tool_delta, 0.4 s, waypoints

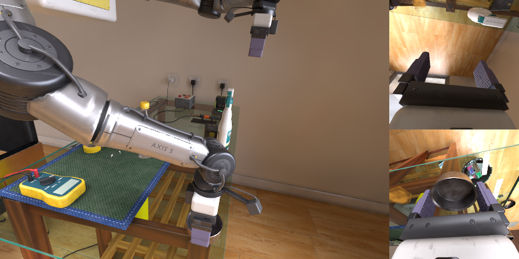R 53 384 355, 0 100 0, -23 0 -97, 84. L 197 6 692, -1 100 0, 28 1 96, 94. Base. Camera 421, 3 38 92, 100 -8 0

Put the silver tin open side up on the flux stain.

R497397489500500500496 L500500500 B500500500
